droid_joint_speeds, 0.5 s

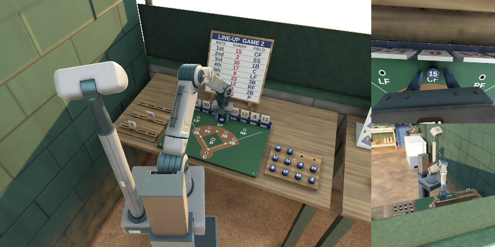R joints 13 48 -18 94 21 41 -27, 560 -237 843, 0 0 -100, -24 -97 0, 52. Torso joints 526. Base. Camera -600 -130 1990, 70 7 -71, 4 -100 -5

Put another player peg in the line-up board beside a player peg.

[0.26, -0.18, -0.05, 0.19, -0.01, 0.00, -0.34, 0.53, 0.000, 0.000, 0.000, 0.000]
